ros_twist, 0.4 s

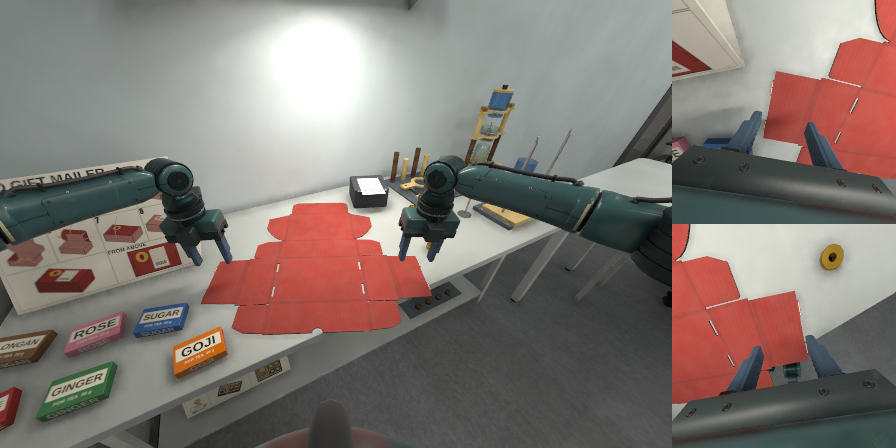R 535 -201 68, -1 6 -100, 1 -100 -6, 60. L 529 277 71, 1 -8 -100, 2 -100 8, 60. Base. Camera 115 -2 477, 80 -1 -60, -2 -100 0

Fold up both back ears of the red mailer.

right_twist: {linear: {x: 0.024, y: -0.025, z: -0.104}, angular: {x: 0.00, y: 0.00, z: 0.02}}
right_gripper: {position: 0.060}
left_twist: {linear: {x: 0.012, y: 0.012, z: -0.121}, angular: {x: 0.00, y: -0.01, z: 0.02}}
left_gripper: {position: 0.060}
cmd_vel: {linear: {x: 0.000, y: 0.000}, angular: {z: 0.000}}
